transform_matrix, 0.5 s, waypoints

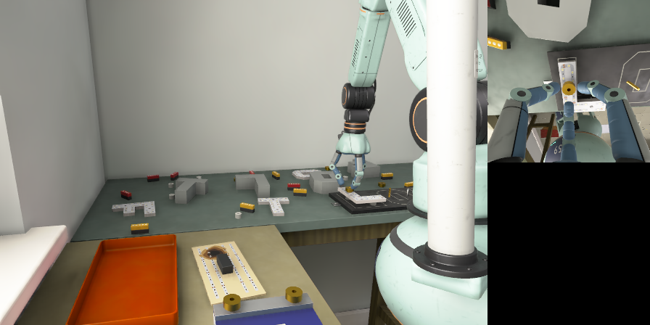R 288 -217 66, 0 0 -100, -92 -40 0, 33, tips 0 -24 146, 21 12 146, -21 12 146. Base. Camera -205 687 381, 70 -66 -25, -69 -73 0
matrix: 0.396 -0.918 0.001 0.288 -0.918 -0.396 0.003 -0.217 -0.002 -0.002 -1.000 0.066; gripper: 0.033; thumb: 0.000 -0.024 0.146; index: 0.021 0.012 0.146; middle: -0.021 0.012 0.146
base: 0.000 0.000 0.000

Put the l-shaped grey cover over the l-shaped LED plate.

matrix: 0.517 -0.856 0.001 0.317 -0.856 -0.517 0.003 -0.206 -0.002 -0.002 -1.000 0.072; gripper: 0.056; thumb: 0.000 -0.036 0.146; index: 0.032 0.018 0.146; middle: -0.031 0.018 0.146
